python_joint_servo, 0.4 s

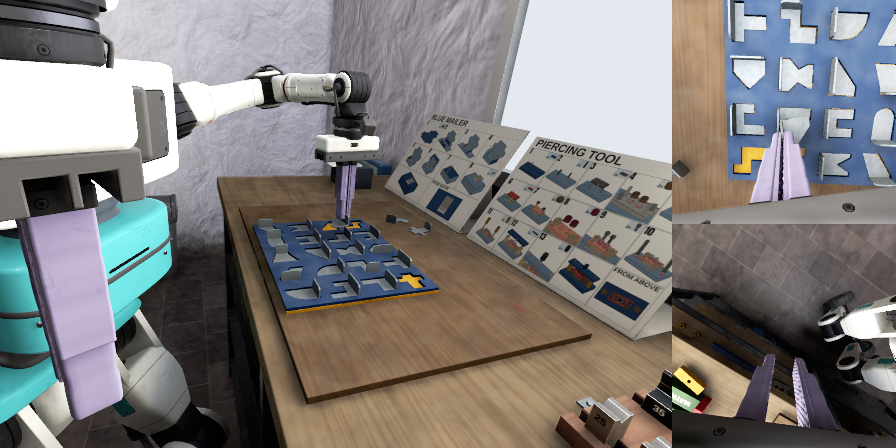R joints 111 65 -78 122 116 -111 8, 330 -275 181, 0 0 -100, -82 57 0, 24. L joints 120 74 -111 116 -80 93 -8, 387 353 75, 2 -1 -100, -75 -66 -1, 1. Torso joints 290. Base. Camera 492 -420 350, -14 92 -36, 98 18 8
right.servo_j([1.946, 1.133, -1.357, 2.128, 2.020, -1.937, 0.132])
right.gripper.move(0.024)
left.servo_j([2.097, 1.291, -1.938, 2.021, -1.391, 1.621, -0.143])
left.gripper.move(0.001)
torso.move(0.290)
base.move(0.000, 0.000, 0.000)

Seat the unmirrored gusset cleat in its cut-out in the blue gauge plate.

right.servo_j([1.946, 1.133, -1.358, 2.129, 2.019, -1.937, 0.132])
left.servo_j([2.098, 1.447, -1.923, 2.034, -1.444, 1.691, -0.444])
left.gripper.move(0.000)
